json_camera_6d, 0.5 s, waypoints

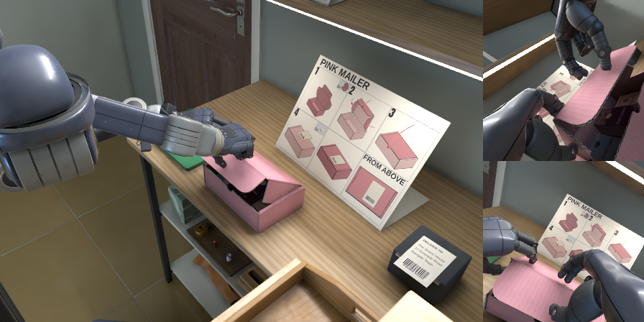R -21 -11 992, 6 53 84, 76 -58 31, 41, tips 15 19 124, 24 75 125, 6 75 125, -10 40 66, -22 39 60. L -49 -46 1099, 66 53 53, -75 44 50, 42, tips 15 -19 124, 24 -75 126, 6 -75 125, -9 -41 66, -21 -39 60. Base. Camera 789, -1 -77 -63
{"right": {"position": [-0.021, -0.011, 0.992], "rotation": [-0.648, -0.621, 0.442, 0.759, -0.575, 0.305], "gripper": 0.041, "thumb": [0.015, 0.019, 0.124], "index": [0.024, 0.075, 0.125], "middle": [0.006, 0.075, 0.125], "ring": [-0.010, 0.040, 0.066], "little": [-0.022, 0.039, 0.060]}, "left": {"position": [-0.049, -0.046, 1.099], "rotation": [-0.033, 0.729, -0.684, -0.748, 0.436, 0.501], "gripper": 0.042, "thumb": [0.015, -0.019, 0.124], "index": [0.024, -0.075, 0.126], "middle": [0.006, -0.075, 0.125], "ring": [-0.009, -0.041, 0.066], "little": [-0.021, -0.039, 0.060]}, "base": [0.000, 0.000, 0.000]}

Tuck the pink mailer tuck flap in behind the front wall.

{"right": {"position": [-0.015, 0.003, 1.009], "rotation": [-0.664, -0.606, 0.438, 0.728, -0.658, 0.192], "gripper": 0.041, "thumb": [0.015, 0.019, 0.125], "index": [0.024, 0.075, 0.125], "middle": [0.007, 0.075, 0.125], "ring": [-0.010, 0.040, 0.066], "little": [-0.021, 0.039, 0.059]}, "left": {"position": [-0.049, -0.045, 1.099], "rotation": [-0.034, 0.729, -0.683, -0.749, 0.435, 0.501], "gripper": 0.040, "thumb": [0.016, -0.019, 0.124], "index": [0.023, -0.073, 0.125], "middle": [0.006, -0.075, 0.125], "ring": [-0.010, -0.041, 0.066], "little": [-0.021, -0.040, 0.059]}, "base": [0.000, 0.000, 0.000]}
